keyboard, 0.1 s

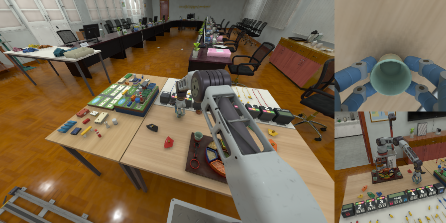R 100 634 670, 1 100 0, -24 0 97, 35, tips 19 -25 146, 18 26 146, -18 24 146, -18 -24 146. Base. Head 15 42. Camera 674, 0 67 74, 100 0 0

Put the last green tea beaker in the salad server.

> d2 r10 s14 x15 thumb 0 -2 1 index 0 2 1 middle 0 3 1 ring 0 -3 1
